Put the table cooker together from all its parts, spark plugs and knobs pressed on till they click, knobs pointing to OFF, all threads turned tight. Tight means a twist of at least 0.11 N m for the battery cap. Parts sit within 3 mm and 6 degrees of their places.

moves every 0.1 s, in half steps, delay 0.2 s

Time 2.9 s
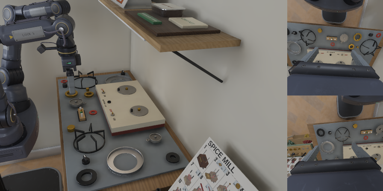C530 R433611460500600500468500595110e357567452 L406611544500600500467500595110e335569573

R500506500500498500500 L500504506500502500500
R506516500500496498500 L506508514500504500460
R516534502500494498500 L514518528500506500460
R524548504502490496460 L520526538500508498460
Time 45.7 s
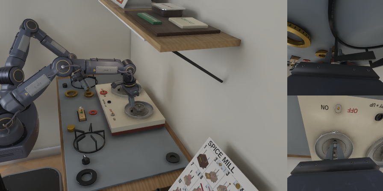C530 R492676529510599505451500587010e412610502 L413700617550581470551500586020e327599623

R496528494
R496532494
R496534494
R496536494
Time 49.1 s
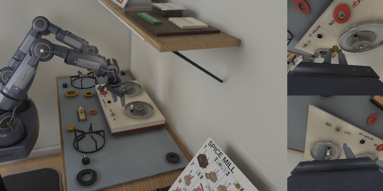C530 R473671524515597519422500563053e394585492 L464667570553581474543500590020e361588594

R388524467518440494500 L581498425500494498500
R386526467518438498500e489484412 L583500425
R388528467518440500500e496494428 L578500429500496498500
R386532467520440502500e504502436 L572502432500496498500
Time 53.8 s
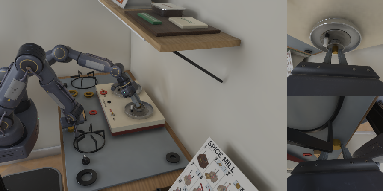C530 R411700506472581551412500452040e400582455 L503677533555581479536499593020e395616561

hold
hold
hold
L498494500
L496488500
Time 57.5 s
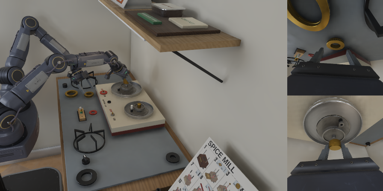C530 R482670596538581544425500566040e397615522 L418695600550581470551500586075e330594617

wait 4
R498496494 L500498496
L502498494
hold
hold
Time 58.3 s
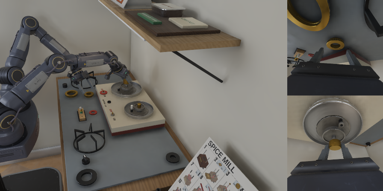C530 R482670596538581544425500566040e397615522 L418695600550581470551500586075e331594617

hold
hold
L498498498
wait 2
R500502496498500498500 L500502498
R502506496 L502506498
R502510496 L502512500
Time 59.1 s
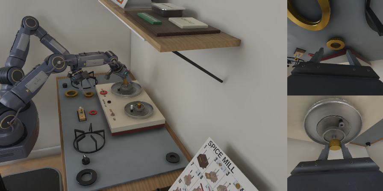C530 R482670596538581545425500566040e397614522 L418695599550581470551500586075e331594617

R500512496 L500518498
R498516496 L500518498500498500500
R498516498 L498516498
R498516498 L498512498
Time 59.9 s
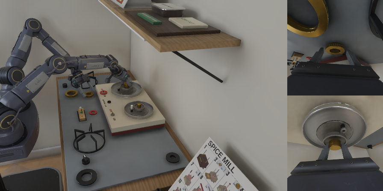C530 R482677595539581544425501566040e397617523 L418701599551581470551500586075e333597620

hold
L500498498
hold
L500498498500500500493
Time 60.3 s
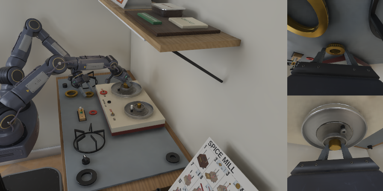C530 R482677595539581544425501566040e397617524 L418701599551581470551500586063e333597620

L500498498500500500504
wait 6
R498500496500500500513
hold
hold
hold
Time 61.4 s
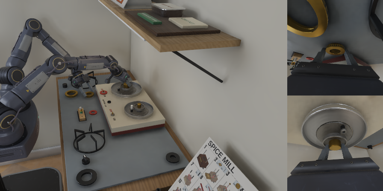C530 R482677595539581544425501566040e397617523 L419701599550581470551500586063e334597620

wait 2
L498494498
L498486498
R500492498 L498468498
R498484498 L498448498
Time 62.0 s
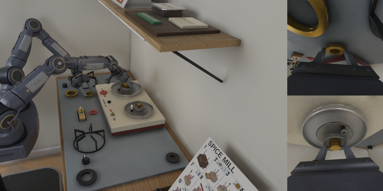C530 R482677595539581544425501566053e397617523 L419700599550581470551500586063e334597620

R500472494 L504432494
R502458488500502500500 L514420486
R512454472500506500525 L532416472
R520460450502510500500 L550422456500498500500
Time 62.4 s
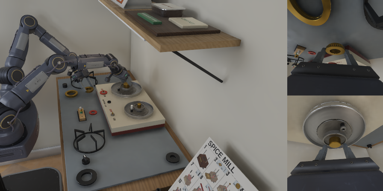C530 R482673595539581544425501566053e396616523 L419689599550581470551500586063e330592616

R533472426502516500500 L566434446500496500500
R541482408502520498500 L576444439500494498500
R547490396500522498500 L580456435500494498500
R549494390500522498500 L584464431
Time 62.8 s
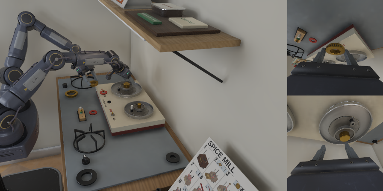C530 R488666583543581541431500572072e396610519 L431674590551581471549501587063e333585607

R549496390502524498500e508478474 L586470429500496500500
R549500392502524498500 L586474431500494500500
R549502392502524498500 L586478431500494498500
R549504388500524498500 L589482429500494498500
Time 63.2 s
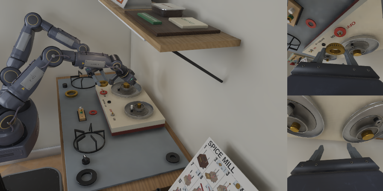C530 R498666561550580534444500583078e397602513 L449667576552581472546501589063e346584601

R547506390500524496500 L589486429500494498500
R547508394500522498500 L587486429502494498500
R549506392502522498500e528508476 L586488429500494500500
R549508390502524498500 L589490429500494500500
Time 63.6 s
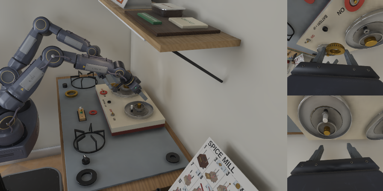C530 R508667539557578525459501591078e401600506 L468664561553581475542500591063e362587591

R545510394500524496500 L586494433
R545510396500522496500 L586498433500496498500
R545512394500522498500 L580504435500494498500
R547514394500524498500 L570512442500494498500
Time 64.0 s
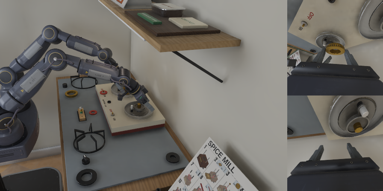C530 R519669516561577516475500597078e406601501 L487662546553581477539500592063e378595577

R547516392500524498500 L558518454
R545520396500522496500 L540524470500498498500
R543522398500522496500e540544472 L524524482
R543526396500524496500e544554472 L510520490
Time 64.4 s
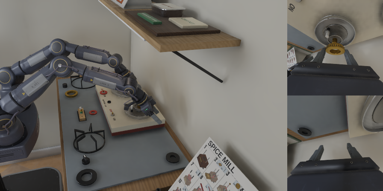C530 R529673493564577506491500600078e414606494 L501666534554581479536500593063e391609564

R541532402500522498500e544560468 L502510498
R539538404500520498500
R535544414500518498500 L496500502
R531550426498516496500
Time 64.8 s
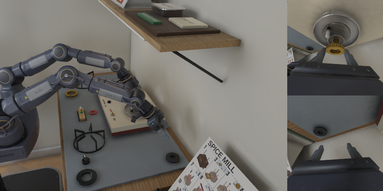C530 R538679472565575495508500600078e423615487 L504670532555581479536500593063e394614561

R520550450498512496500
R510546470500508498500
R504534486
R500524494
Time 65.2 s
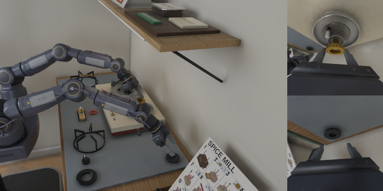C530 R544690458566574488518500598078e430628480 L504670532555581479536500593063e394614561

R498512498
hold
R496498500
hold
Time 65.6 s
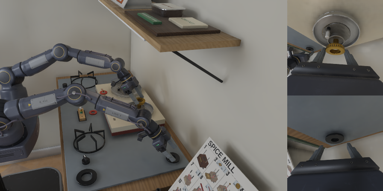C530 R545695456566574487519500598078e431632478 L504670532555581479536500593063e394614561

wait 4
R496496504 L494498504
R496496506
L496496504
hold
hold
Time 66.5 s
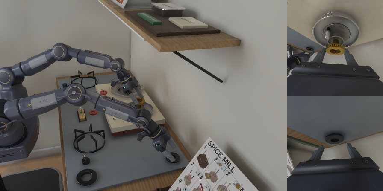C530 R545695457566574487519500598078e431632478 L503670533555581479536500593063e394614561

hold
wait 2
R498500500 L496502500
R498504500 L498506500
R498512498 L498512500
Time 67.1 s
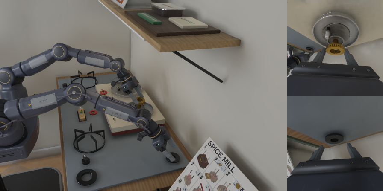C530 R545695457566574487519500598078e431632478 L503670533555581479536500593063e394614561

R496516500 L498516502
R496516500 L496518502
R496514500 L496518502
R498510500 L496516500
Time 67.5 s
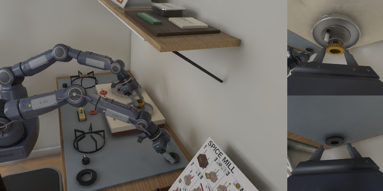C530 R545698456566574487519500598078e432633478 L504673533555581479536500593063e395615561

R496506500500502500480 L498514500
R496500500 L498510502
L496504502
L496500502
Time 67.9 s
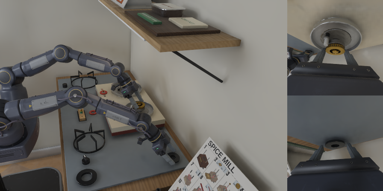C530 R545701456566574487520500598078e432635478 L504677533555581479536500593063e395616561

hold
hold
hold
hold
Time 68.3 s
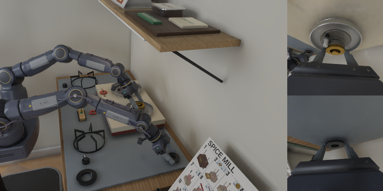C530 R545701456566574487520500598064e432635478 L504678533555581479536500593063e395616562

R498498502500500500492 L496500500500500500513
hold
hold
hold
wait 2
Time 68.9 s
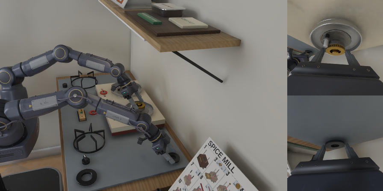C530 R545701456565574487520500598064e432635478 L503678533555581479536500593076e395616562

R496494500 L498492502
R496486500 L498486502
R494472506 L494474502500498500500
R488460516 L486460502
R488462518 L486462502500498500500
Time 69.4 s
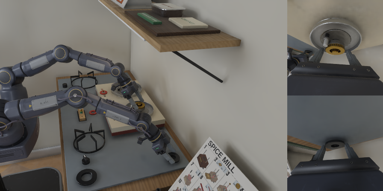C530 R545700456565575487520500598064e432635478 L504677533555581479536500593076e395616561

R492478512 L490478502e502500510
Le506514516
R492492510 L490498504500498502460
R478474534 L464492508502494506460
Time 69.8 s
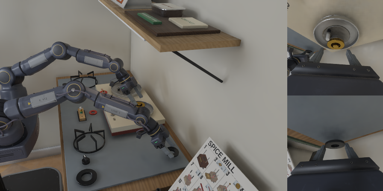C530 R544694459565574487520500598064e430630480 L502671533555581480535500594076e393612562

R464456562 L434486512504490510460
R453448580 L410492517504486516460
R451454584498500500500e455464572 L398506521504484518464
R451456586e451470574 L390516521506482520500
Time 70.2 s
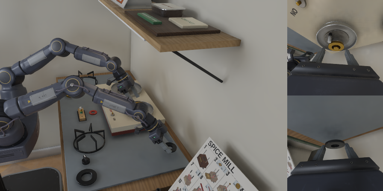C530 R540690466566574487520500598064e427624486 L495670534552584483531500595059e389606565

R449460586 L388520521506482520500
R449460588 L388522519504482522500
R449460590 L386524519504480522500
R449462588 L388524517502482522500
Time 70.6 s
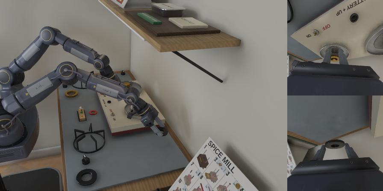C530 R530681483566574487519500598064e416616501 L473672538542590492519500598023e378592566

R449464586 L390524517502482522500
R449466590 L388524519502482522500
R451468588e450504548 L390522517500482522500
R451470586e452508544 L392522515500482522500
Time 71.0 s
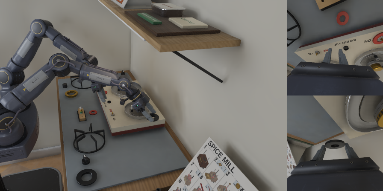C530 R520673503566574487519500598064e405611513 L450678543528596498505500600023e368583567

R453474584e456510540 L396524515500482520500
R457482576 L408524513498486518500
R464492564 L424524509498488514500
R470502550 L444528506500490512500
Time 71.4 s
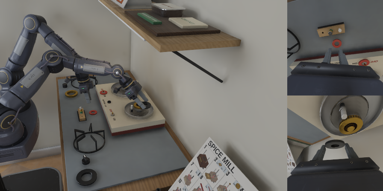C530 R510667521566574486520501598064e394612522 L427683546514599501491500600023e360578569

R478510534 L464528504500494508500
R490512518 L482522502
R494512508 L494514500
L498506498
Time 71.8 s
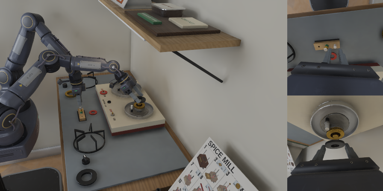C530 R504667532566574486520501598064e388614527 L415688548506600501484500599023e358577570

hold
hold
hold
hold
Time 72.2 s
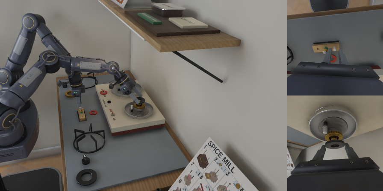C530 R503669533566574487520501598064e388615528 L414690548505600501484500599023e359578569

hold
hold
R500500496 L500500498
L502500496
hold
R498498498
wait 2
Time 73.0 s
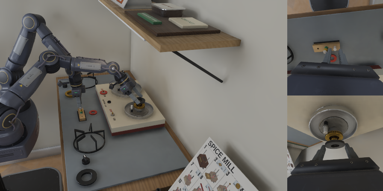C530 R504669533566574487520501598064e388615528 L415691548505600501484500599023e359578569

hold
L498498500
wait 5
R498500498 L500502498
R498504498502500500500 L502508498500498500500
R498508498 L502514500
R498512496 L500520500
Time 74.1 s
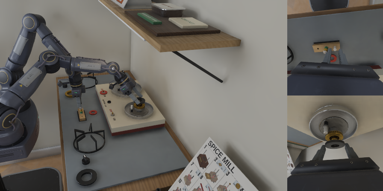C530 R504669533566574487520500598064e388615528 L415691548505600501484500599023e359578569

R498514498 L498520498
R498514498 L498518498
R498512498 L498512498
R498510498 L498508500500500500477
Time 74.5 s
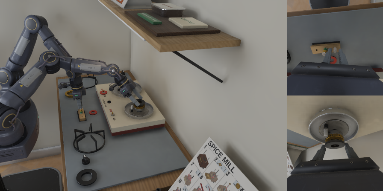C530 R504672533565575487520500598064e388615528 L415695548505600501483500599023e362579568

R498506500
R498504500
L500498498
hold
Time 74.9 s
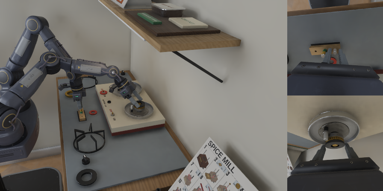C530 R504675533566574487520500598064e389616528 L415697548505600501483500599023e363580568

hold
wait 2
R498500498500500500514
hold
hold
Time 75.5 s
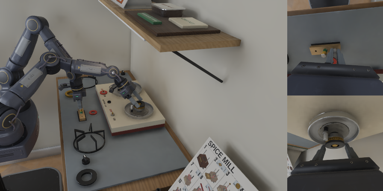C530 R504675533566574487520500598064e389617528 L415697548505600501483500599010e363580568

hold
R500492498 L498494498
R498484498 L498486498
R494474496500498500500 L500472500
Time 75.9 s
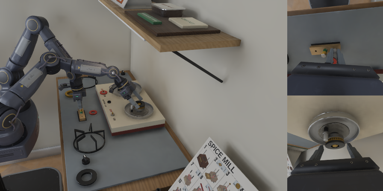C530 R504675533566574487520500598078e389617528 L415697548505600501483500599010e363580568

R488462490500494502500 L502454502
R476462480502488506460 L514442512
R460472466502482510460e480434468 L532438526
R448486456502476512460e476422456 L552444542
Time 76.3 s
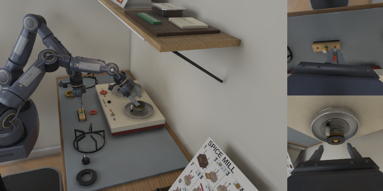C530 R502669531565575489517500599078e388613527 L416690549505600501483500599010e360578569

R438494448500470514500e478412436 L568450554
R430502442500466516460e485410420 L578458563
R426506441498464518473 L582466567
R426508439498464518500 L586470569
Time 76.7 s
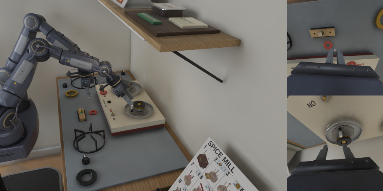C530 R491667522559581502498500600042e383596517 L428678558505600501483500599010e359578573

R428512440496466518500 L586476569
R430512438494466518500 L584478567
R426512437494466518500 L584480569
R426514437492466516500 L578484563
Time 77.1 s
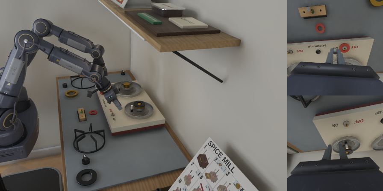C530 R476669510546588514472500596023e380580498 L446673573504600500484500599010e368586577

R426516437492466516500 L570490558
R428516438490466516500e490482442 L558496546
R428516436490466516500e488486448 L546502538
R428518437490466514500 L532506526
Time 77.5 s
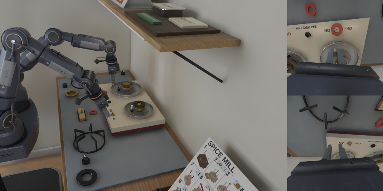C530 R461672497532593519449500586023e378573480 L462670586504600500484500599010e380598579

R428520436488468512500 L516510514
R432520440488470512500 L506508504
R440518448490472510500
R452520456490476508500
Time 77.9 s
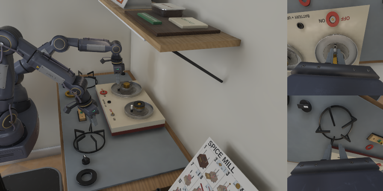C530 R446677483518597517429501571023e375570468 L468672590505600501484500599010e387608579

R460522462492482506500
R470520474494488504500
R482516486496492502500
R492510494
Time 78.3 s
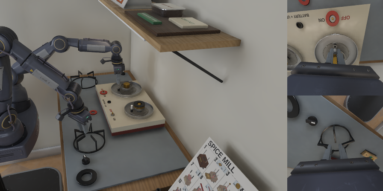C530 R436681475510598514419500559023e373569461 L468672590505600501484500599010e388608579

hold
hold
hold
hold
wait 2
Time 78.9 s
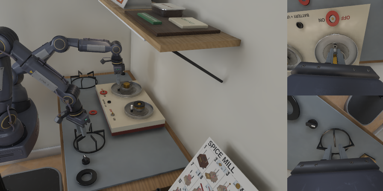C530 R435683473509599513418500557023e374569461 L468672590505600501484500599010e387608579

hold
R498498502 L496498500
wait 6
R498502500 L498500500
R498506500500500502500 L498504500
R498508498 L498506500
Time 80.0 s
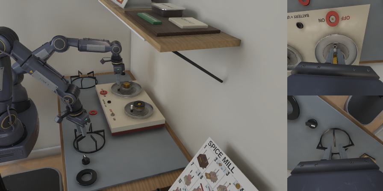C530 R435683474509599513418500557023e374569461 L468672590505600501484500599010e387608580

R500508498 L498504500
R498510500 L498504500
R498512500 L498504500
R498512500e512504514 L498504500
